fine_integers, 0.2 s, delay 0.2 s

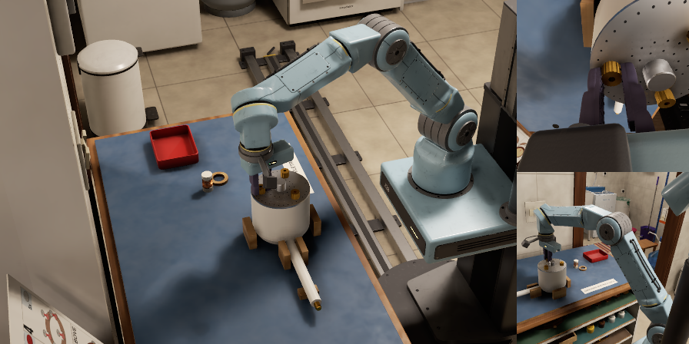R 595 219 1036, 0 0 -100, -97 -26 0, 16. Camera 911 1550 2172, -18 -76 -62, -97 26 -3
59516,21916,103565,-24876,19160,36,1619

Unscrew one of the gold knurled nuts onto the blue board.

59095,22397,103568,-30601,6825,-37,0
